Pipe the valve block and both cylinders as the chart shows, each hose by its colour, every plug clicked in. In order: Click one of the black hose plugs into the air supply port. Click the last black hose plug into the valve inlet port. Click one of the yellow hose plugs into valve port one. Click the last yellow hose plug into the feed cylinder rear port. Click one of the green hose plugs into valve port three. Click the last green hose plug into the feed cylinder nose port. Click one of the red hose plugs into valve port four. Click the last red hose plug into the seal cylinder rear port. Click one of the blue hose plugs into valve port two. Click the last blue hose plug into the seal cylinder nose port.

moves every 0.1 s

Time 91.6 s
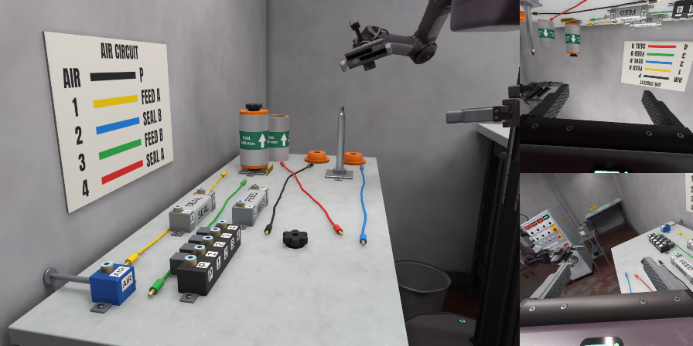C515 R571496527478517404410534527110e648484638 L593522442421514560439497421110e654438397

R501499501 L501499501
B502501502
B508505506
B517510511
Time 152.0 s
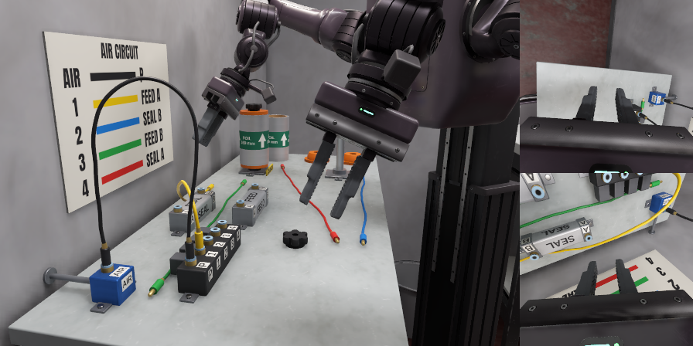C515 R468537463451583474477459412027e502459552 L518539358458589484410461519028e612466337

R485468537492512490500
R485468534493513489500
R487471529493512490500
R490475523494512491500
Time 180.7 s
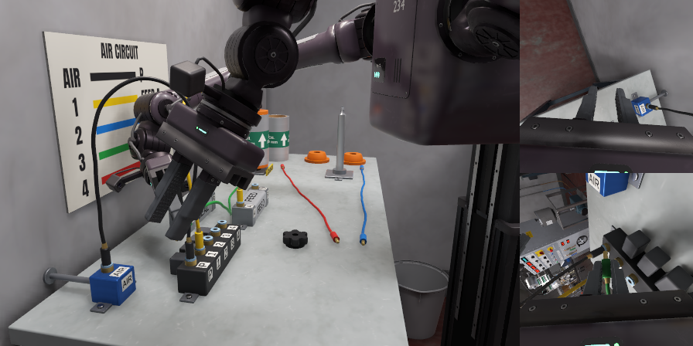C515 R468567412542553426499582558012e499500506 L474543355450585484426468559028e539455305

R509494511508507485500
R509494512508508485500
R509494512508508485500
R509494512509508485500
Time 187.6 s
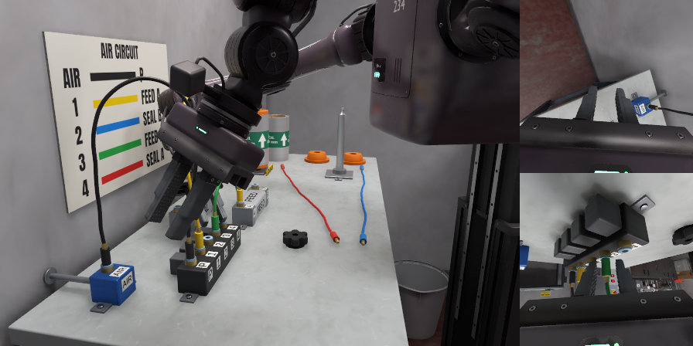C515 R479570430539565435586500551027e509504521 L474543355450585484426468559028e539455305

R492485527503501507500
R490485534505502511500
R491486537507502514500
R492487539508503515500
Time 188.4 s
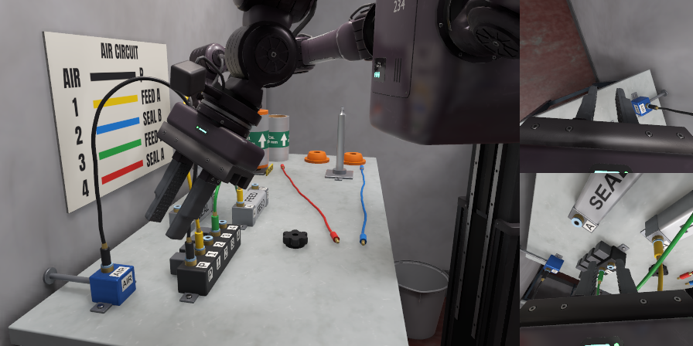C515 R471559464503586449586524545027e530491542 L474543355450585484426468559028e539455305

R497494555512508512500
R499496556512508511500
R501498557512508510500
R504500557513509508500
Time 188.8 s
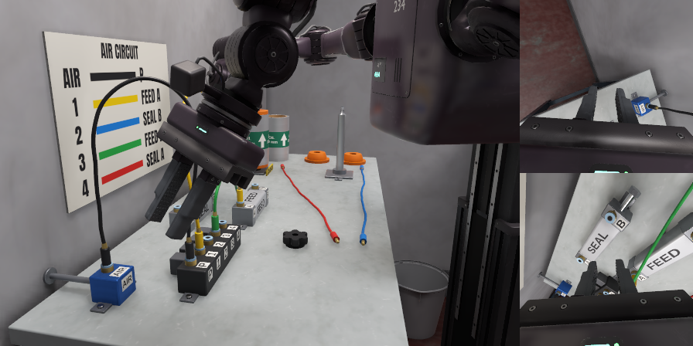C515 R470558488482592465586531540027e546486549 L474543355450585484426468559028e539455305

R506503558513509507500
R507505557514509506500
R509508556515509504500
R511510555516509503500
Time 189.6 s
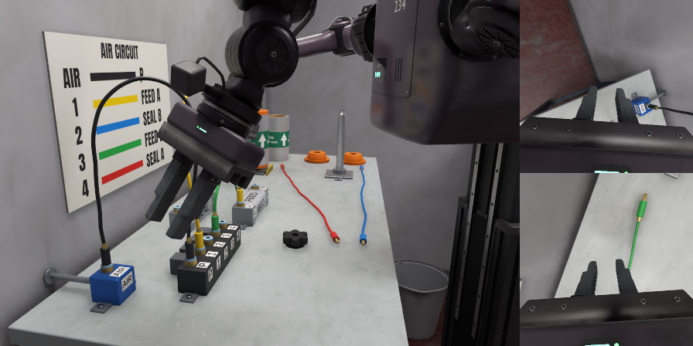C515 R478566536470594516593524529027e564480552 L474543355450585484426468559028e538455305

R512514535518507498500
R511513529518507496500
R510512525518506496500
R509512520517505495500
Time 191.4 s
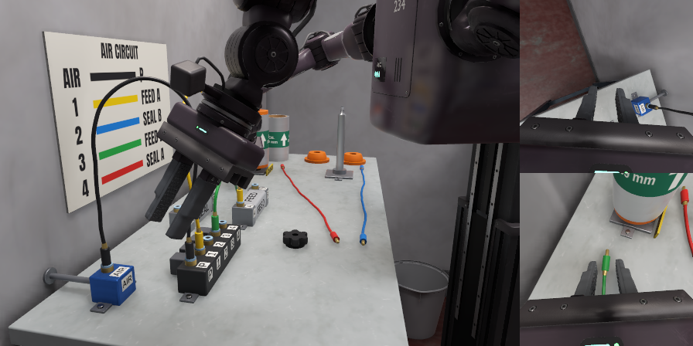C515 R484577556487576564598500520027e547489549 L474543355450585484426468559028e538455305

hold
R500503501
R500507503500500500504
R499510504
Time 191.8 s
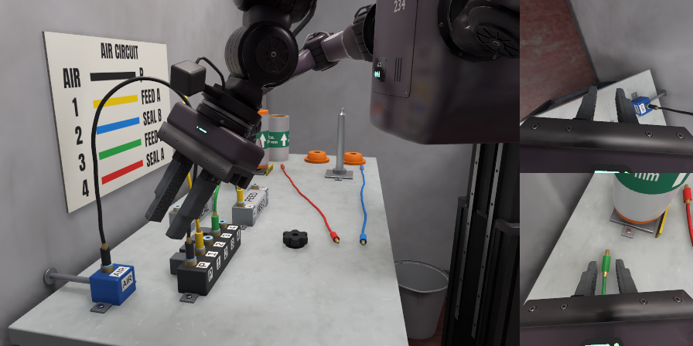C515 R484580557487576564598500520027e546489549 L474543355450585484426468559028e538455305

R499512505
R500513505
R500512504
R500509503
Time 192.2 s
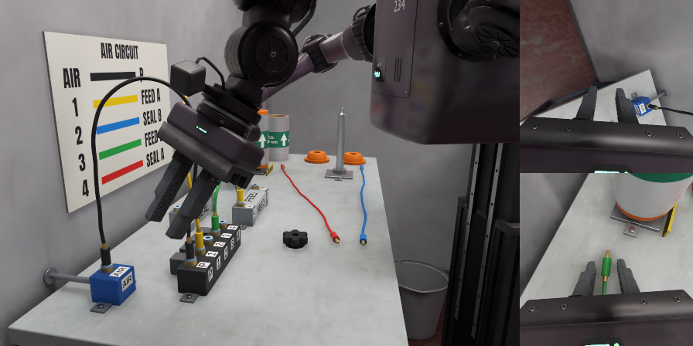C515 R483585559487576564598500520031e545491549 L474543355450585484426468559028e538455305

R501506501
R501503500
hold
R501500499499501500500
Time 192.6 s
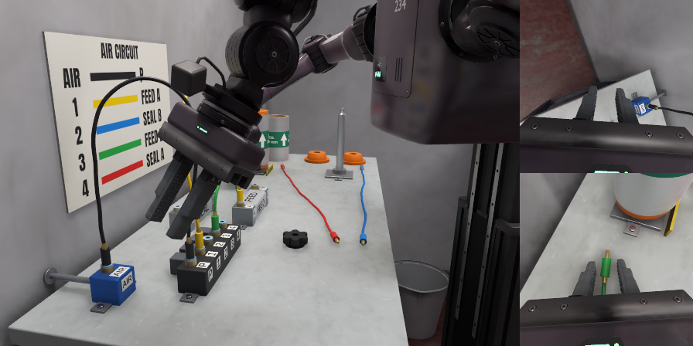C515 R483586559487576564598500520031e545491549 L474543355450585484426468559028e538455305

R501500499499501500469
hold
hold
hold
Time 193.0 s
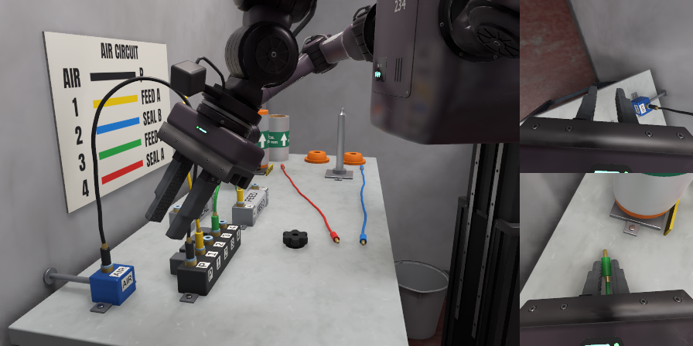C515 R483586559487576563598500519013e545491549 L474543355450585484426468559028e538455305

hold
R500500500
hold
hold
R499495500499500502500
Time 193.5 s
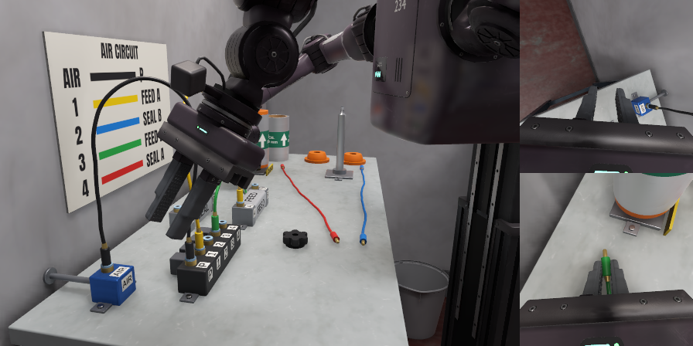C515 R483586559488576563598500519012e545491549 L474543355450585484426468559028e538455305

R498489500497500503500
R496482500493501506500
R496477500490502509500
R494474499487502510500
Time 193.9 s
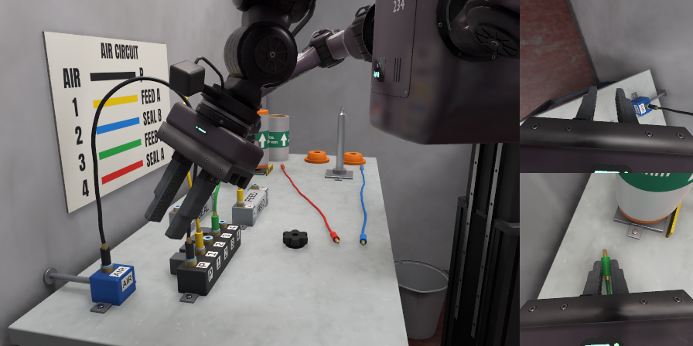C515 R481580560482581556598510517012e553486551 L474543355450585484426468559028e538455305

R493473497485502511500
R492472495484501510500
R493473492483500509500
R496474488482500508500
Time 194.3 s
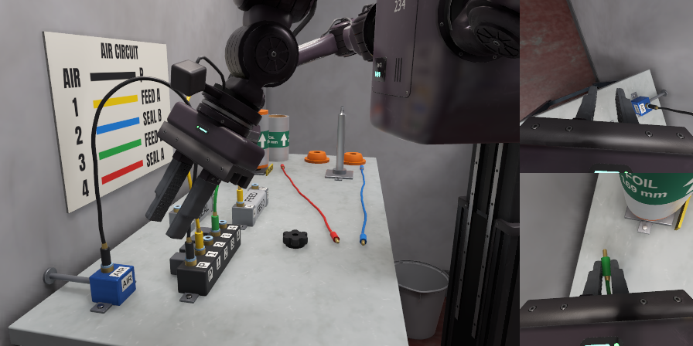C515 R478568558470588536595528511012e566479552 L474543355450585484426468559028e538455305

R498474484482500507500
R501476480482500505500
R503478476481499503500
R507482472481499502500e514501498
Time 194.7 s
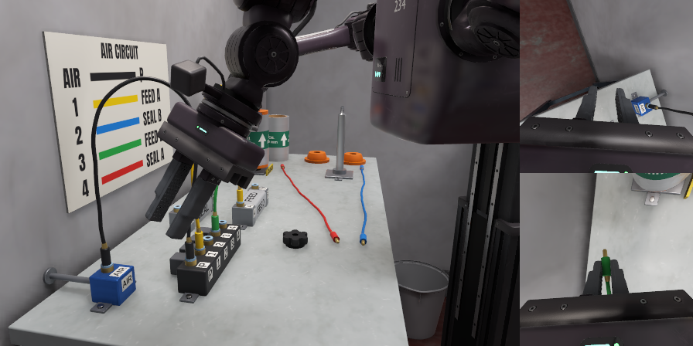C515 R478558549463592510593537502012e575476551 L474543355450585484426468559028e538455305

R509484468481499501500
R512487466480498499500
R514491464480498498500
R516495463481499497500
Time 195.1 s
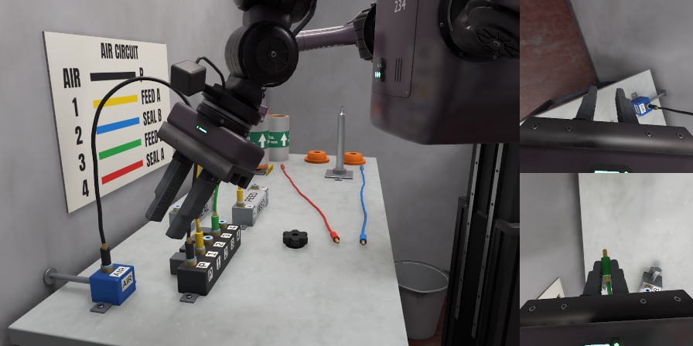C515 R482553535464591482593536493012e581476550 L474543355450585484426468559028e538455305

R517497463481500496500
R517500464481500496500
R517503465482500495500
R516506468482500494500e500504501
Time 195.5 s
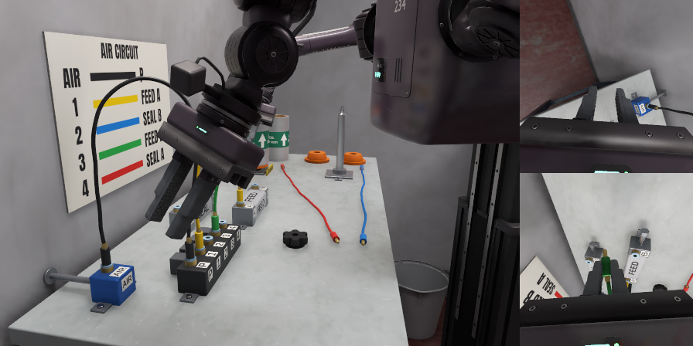C515 R490553520470585457595526484012e584476549 L474543355450585484426468559028e538455305

R516508471482501493500e498506501
R514511474482501493500
R512513478483501493500
R510515483485502493500
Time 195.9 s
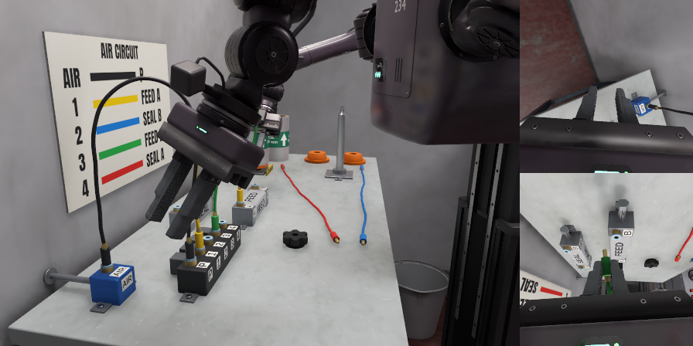C515 R495558508478573436597510478012e583478550 L474543355450585484426468559028e538455305

R508515487487502493500
R506512492491502495500
R504509495495501497500
hold
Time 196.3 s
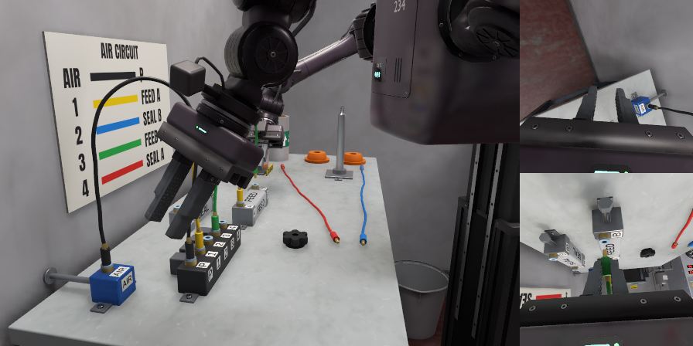C515 R498564505482565426597499475012e579479551 L474543355450585484426468559028e538455305

R501501499
hold
R501499499
hold
R501499499
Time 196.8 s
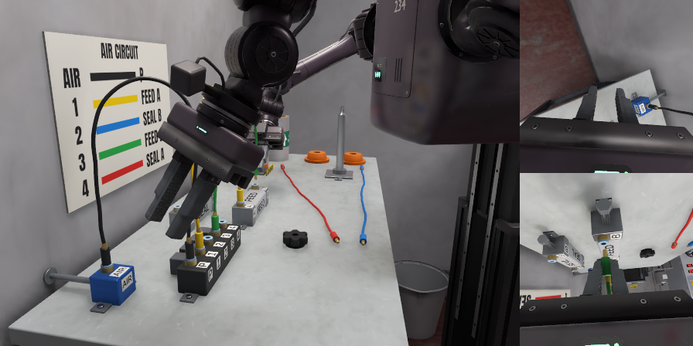C515 R498564504482565426597498475012e578479551 L474543355450585484426468559028e538455305

R500501498
R499502496
R500502497
R501502498
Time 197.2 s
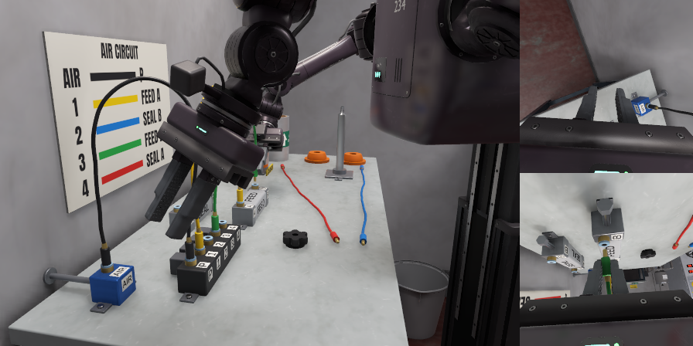C515 R497566504482565426597499475012e577479551 L474543355450585484426468559028e538455305

R501505499
R501507500
R501509500
R501509499
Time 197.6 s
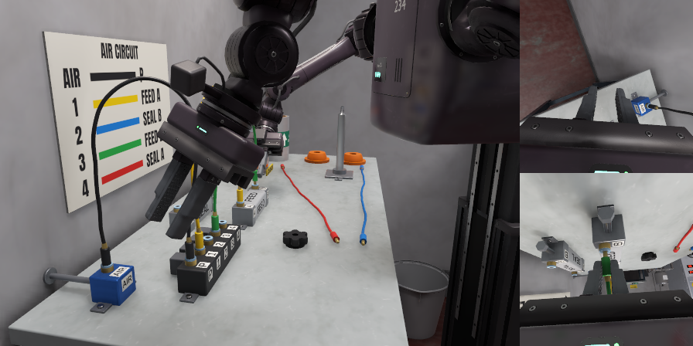C515 R497568504482564426597499475012e576480551 L474543355450585484426468559028e538455305

hold
hold
R501504499
hold
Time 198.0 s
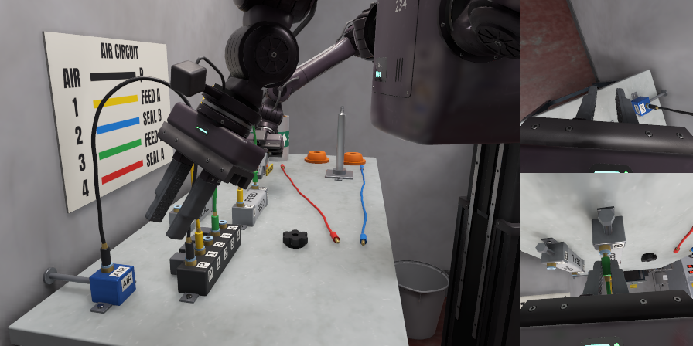C515 R497569504482564426597499475012e575480551 L474543355450585484426468559028e538455305

R501504499
R501508499
R501512499
R501515499
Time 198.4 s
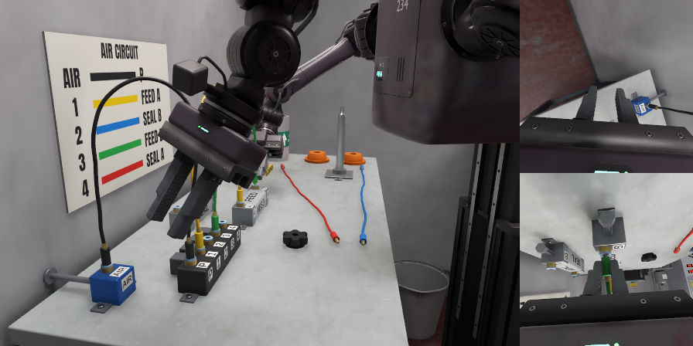C515 R497570504481563425597499475012e574480552 L475543355450585484426468559028e538455305

R501517499
R502517499
hold
R502508499
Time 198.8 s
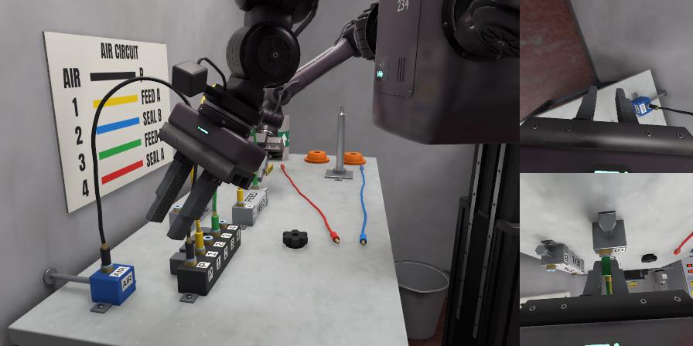C515 R497571504481563425597500475012e574480552 L475543355450585484426468559028e538455305

R502503499
R501500499
R501497499
hold
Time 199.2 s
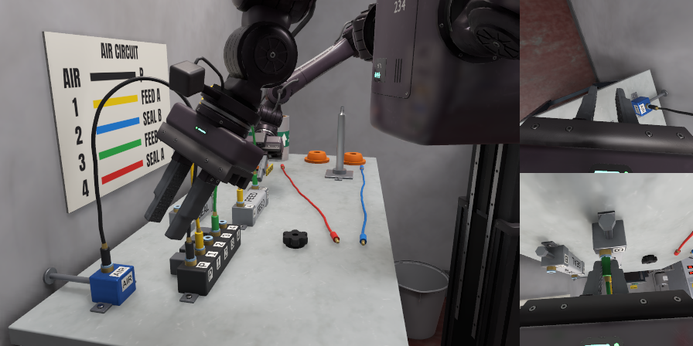C515 R497571504482565426597499475012e574480552 L474543355450585484426468559028e538455305

hold
hold
hold
R501499499
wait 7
R501499499500500500515
hold
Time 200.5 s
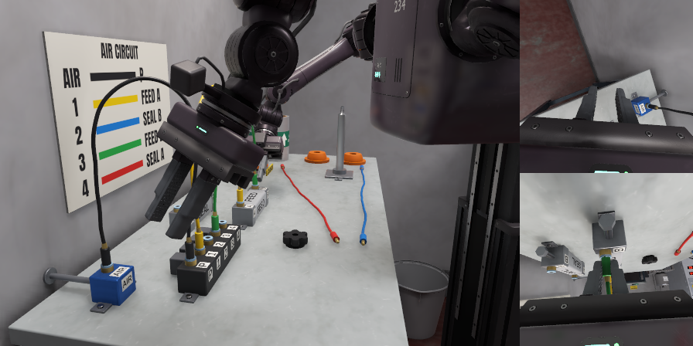C515 R497571504482565426597499475012e574480552 L474543355450585484426468559028e538455305

hold
hold
hold
hold
R502498501
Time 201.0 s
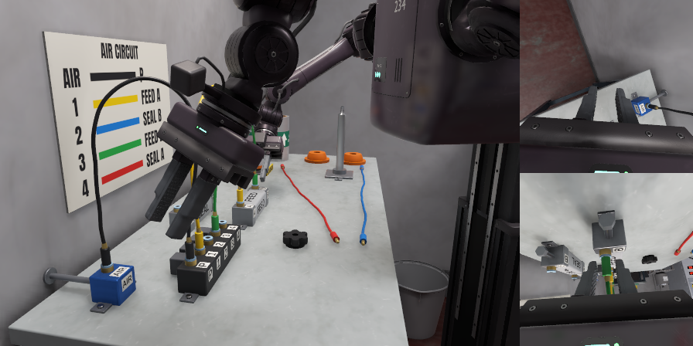C515 R497571504482565426597499475027e574480552 L474543355450585484426468559028e538455305

R504493505
R508486511
R513477517500499501500
R517469521500498502500
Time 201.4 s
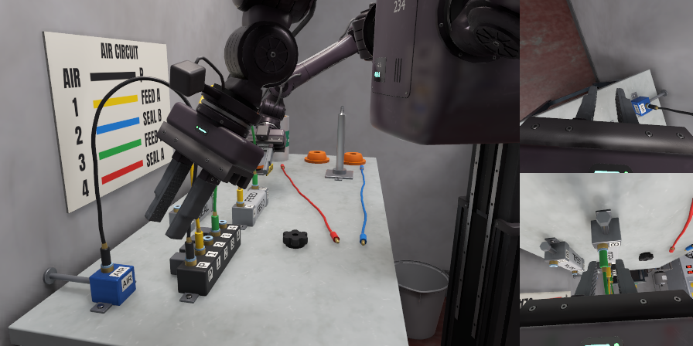C515 R500565508482565426597499475027e579478551 L474543355450585484426468559028e538455305

R518462521500497504500
R515457516501495505500
R506453508502493506500
R496452501503491508500e504496498
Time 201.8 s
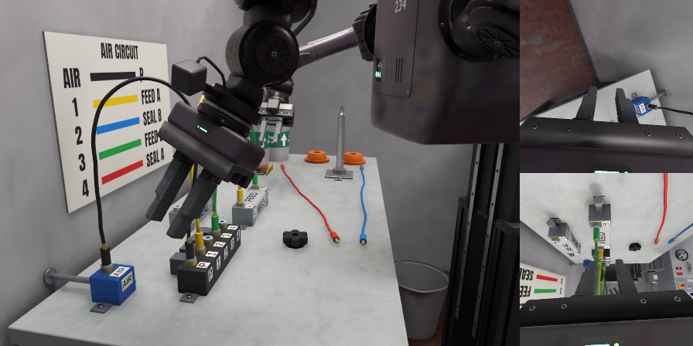C515 R505547516482565426598507482027e589472548 L474543355450585484426468559028e538455305

R487454495504490510500
R481459492505489511500
R480467491505489510500
R482475492504490509500
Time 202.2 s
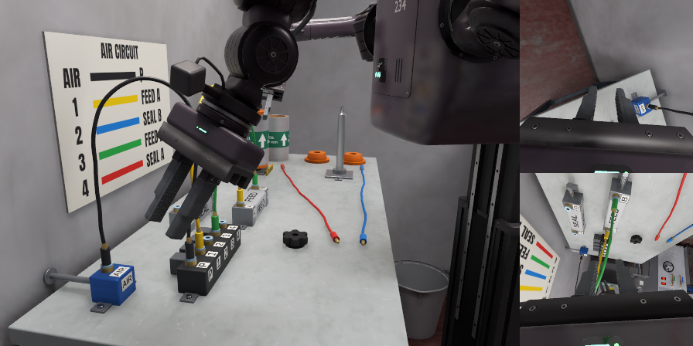C515 R498529514483568428597523499027e585472549 L474543355450585484426468559028e538455305

R488483494503493508500
R494490497503496505500
R499495498501498503500
R500498498500499501500
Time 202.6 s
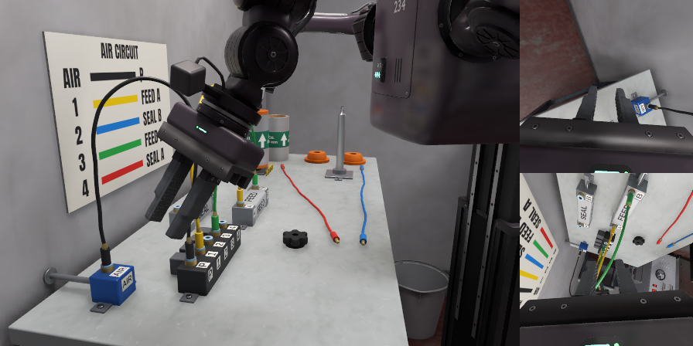C515 R494525512483569430595530507027e583472549 L474543355450585484426468559028e538455305

R501500499
hold
B499501500
B494506500
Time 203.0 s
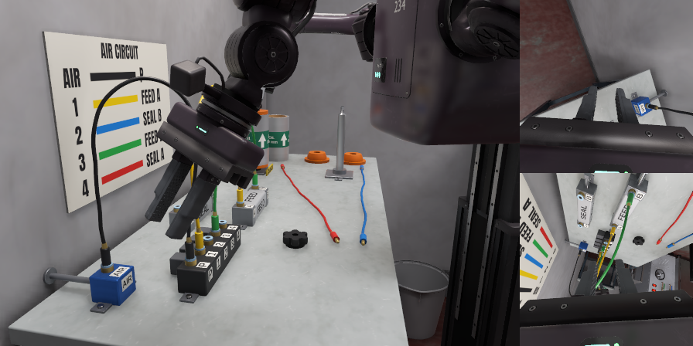C515 R494525512484569429595530507027e582472549 L474543355450585484426468559028e539455305

B484516500
B474526501
B465534501
R505496495 B460540501
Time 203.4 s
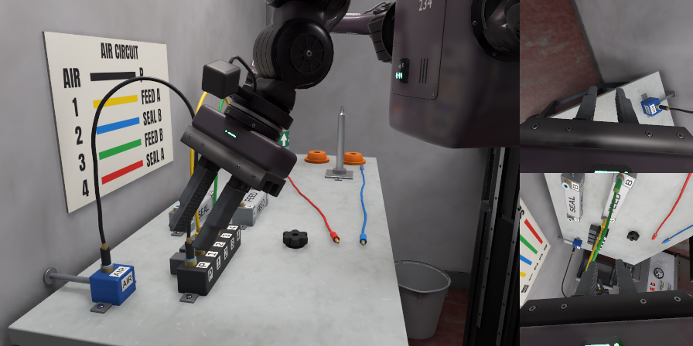C515 R505525503484569429595530507027e594472540 L485543346450585484426468559028e551455295

B458542501
B460540501
B464535501
B471529500
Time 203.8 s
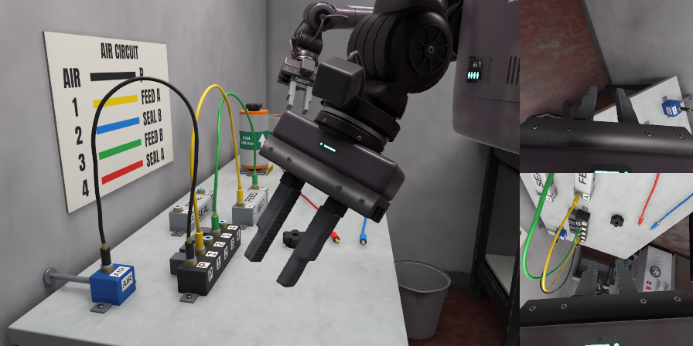C515 R524524486484569430595530508027e611472524 L505543328450585484426467559028e569455279

B480520500
B491510500
hold
hold
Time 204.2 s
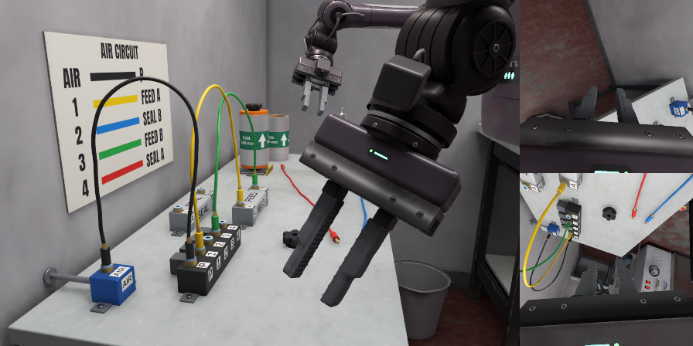C515 R530524480484569430595531508027e617472519 L511543323450585484426467559028e575455274

hold
hold
hold
hold
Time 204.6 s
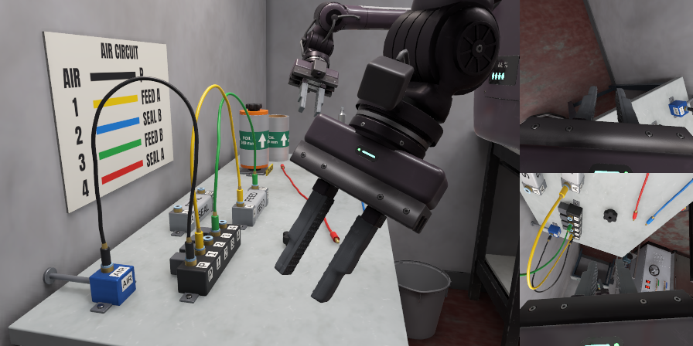C515 R529525481484569429595530508027e617472519 L510543324450585483426468559028e575455274

hold
hold
hold
R501499499500498502500
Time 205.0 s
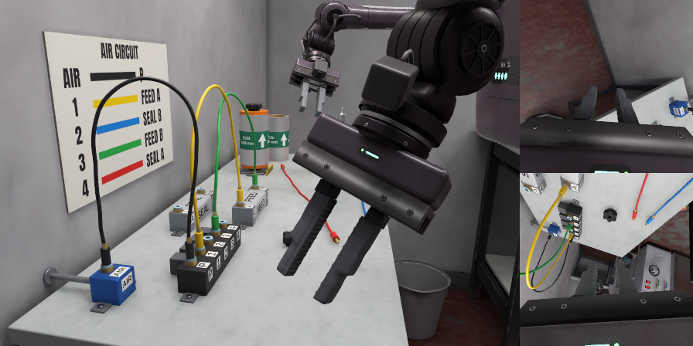C515 R529525481484569429595530508027e617472519 L510543324450585484426468559028e575455274

R502499498501496505500
R502499498502493508500
R502500498502490510500
R502502497502488512500
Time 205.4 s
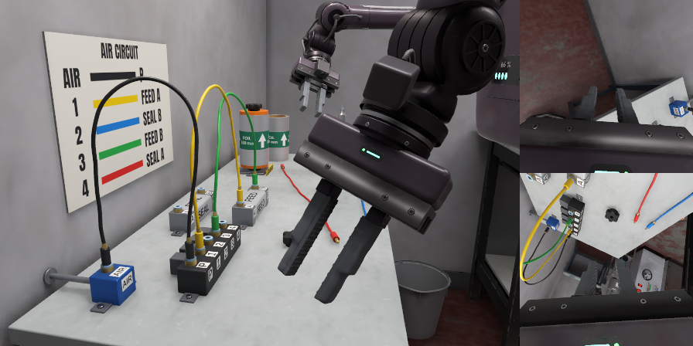C515 R530525481484569429590540518027e618471519 L510543324450585484426468559028e575455274

R502505497502487513500
R502507496503487514500
R502508496503487514500
R503509495503487513500
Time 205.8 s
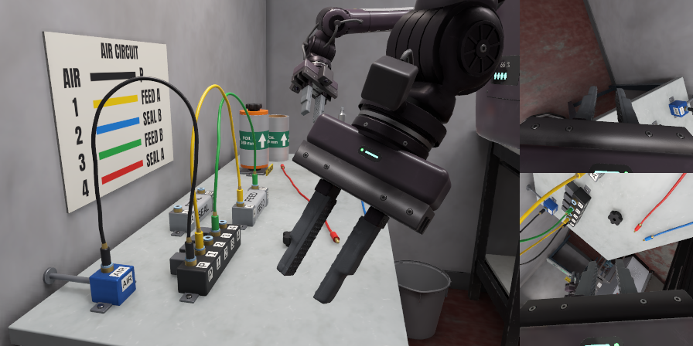C515 R530528480484568428574556536027e618470519 L510543324450585484426468559028e575455274

R503510495503487513503
R502512494503487513500
R502513493503487513500
R503515493503487513500
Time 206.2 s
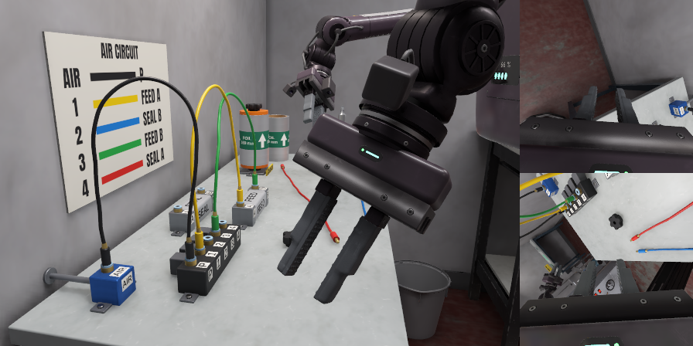C515 R530533477485568428553567552030e618469519 L510543324450585484426468559028e575455274

R504516493503487513500
R504515492503487514500
R504516492503487513500
R504517492503487513500
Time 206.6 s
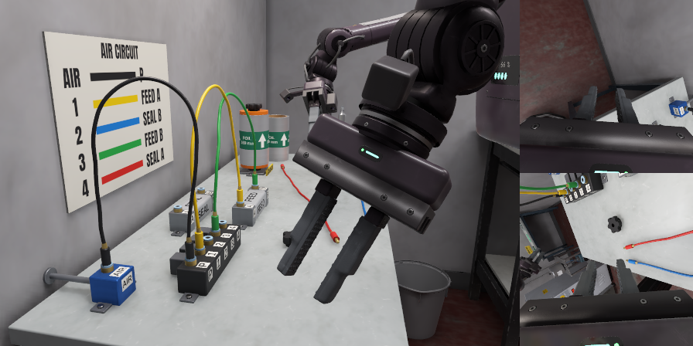C515 R532541475486568428527572563030e617469519 L510543324450585484426468559028e575455274

R503518491503487513500
R504517491504487513500
R504517490504487513500
R504517490504486513500e492505502
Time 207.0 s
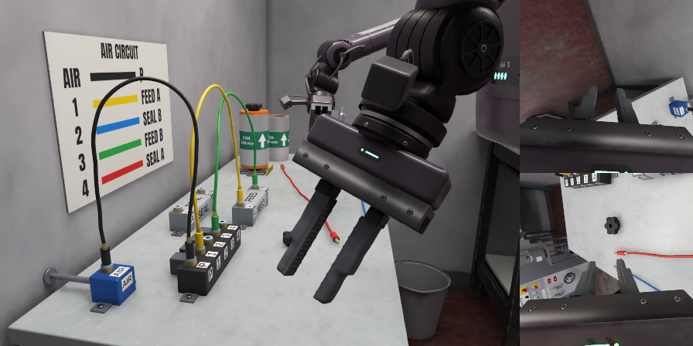C515 R533549471487569429499572570030e615469519 L510543324450585484426468559028e575455274

R505517490503486513500e492506502
R505517490503487513500
R504517489504487513500
R505516489504487512500
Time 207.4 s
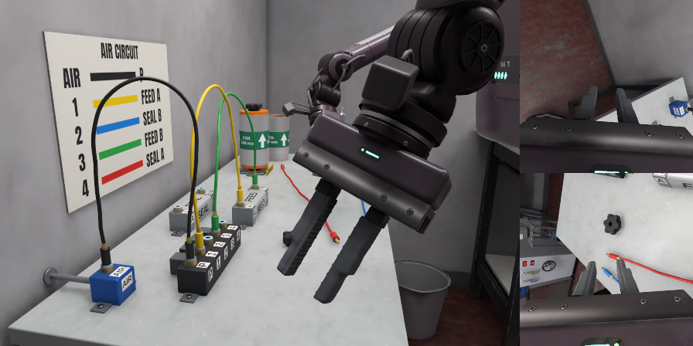C515 R534557466488570430470565570030e612470520 L510543324450585484426468559028e575455274

R505516489503486512500
R505515489503486512500
R505514489504486512500
R505513489504487513500
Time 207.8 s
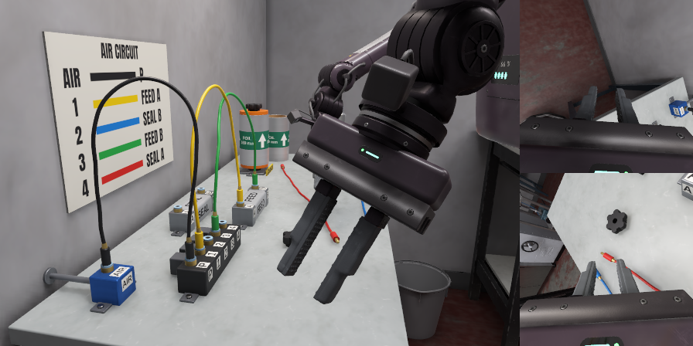C515 R536564462490572431445554564030e608472520 L510543324450585484426468559028e575455274

R505512488503486513500
R505511488503486512500
R504511489504486512500
R504510490504486512500
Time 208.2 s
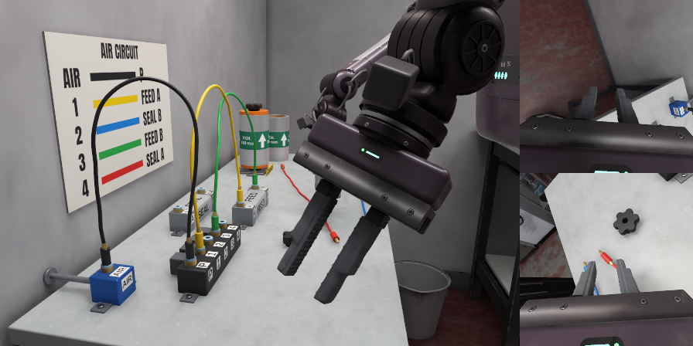C515 R538569457491573433424538552030e605473521 L510543324450585484426468559028e575455274

R504508490503486512500
R504507490503486512500
R505507490503486511500
R504507491503485511500
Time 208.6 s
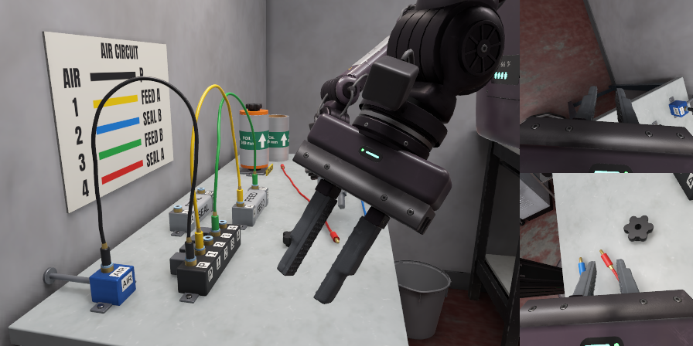C515 R539573453492575434409521535030e602475521 L510543324450585484426468559028e575455274

R503506493503485512500
R502506494503487511500
R503506493502488509500
R502504495502491507500
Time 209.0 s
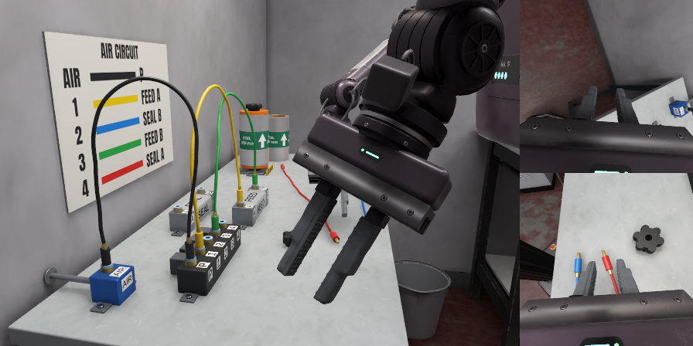C515 R540576450494576436401505515030e600477521 L510543324450585484426468559028e575455274

R501503497501494505500
hold
R501500499500499501500
hold
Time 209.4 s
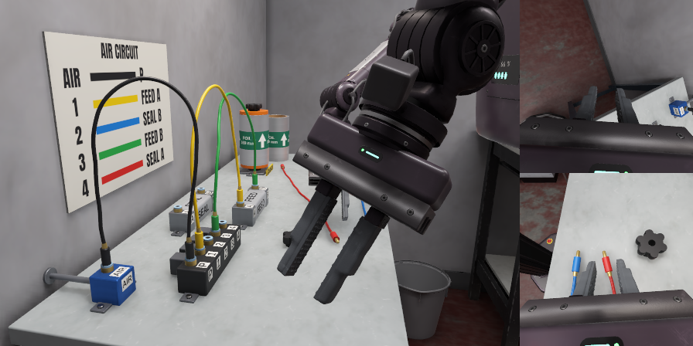C515 R540577449494576436400500509030e599478521 L510543324450585484426468559028e575455274

hold
R501503498
R501507497
R500511496
R500514495
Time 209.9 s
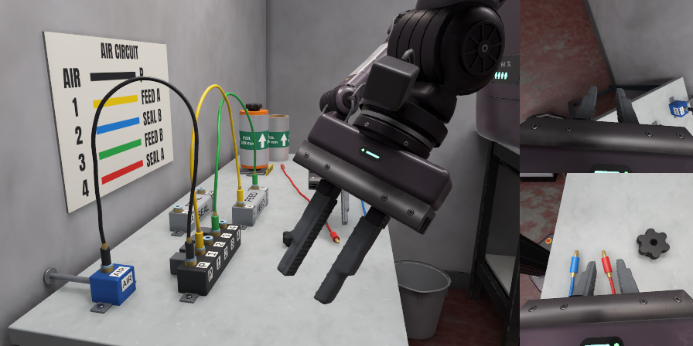C515 R540580448494576436400500510030e597479521 L510543324450585484426468559028e575455274

R501514494
R500512495
R501509496
R501506496
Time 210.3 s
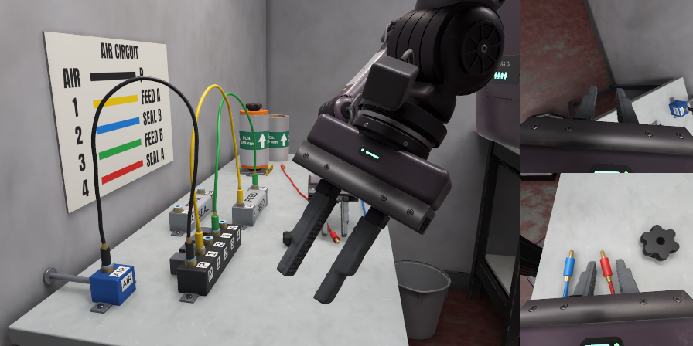C515 R540586446494576436400500510030e594483521 L510543324450585484426468559028e575455274

hold
R501501499501500500503
hold
R500501499500500500470
